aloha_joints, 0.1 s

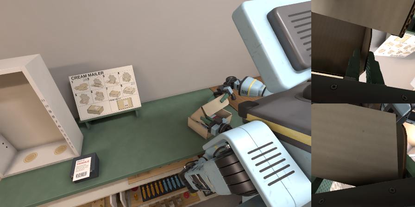R joints 79 26 -59 52 -45 91 120, 536 -106 166, -37 90 -25, -82 -19 54, 97. L joints 44 8 -74 107 -61 -97 77, 460 34 137, 96 28 -4, -28 96 -4, 12. Torso joints 474. Base. Camera -95 500 753, 78 -25 -58, -36 -93 -8
[0.768, 0.148, -1.290, 1.872, -1.058, -1.684, 1.350, 0.11, 1.371, 0.450, -1.032, 0.910, -0.784, 1.597, 2.101, 0.88, 0.474, 0.000, 0.000, 0.000]

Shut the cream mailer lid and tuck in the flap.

[0.709, 0.106, -1.318, 1.892, -1.145, -1.733, 1.320, 0.22, 1.385, 0.430, -1.039, 0.859, -0.794, 1.628, 2.071, 0.87, 0.474, 0.000, 0.000, -0.001]
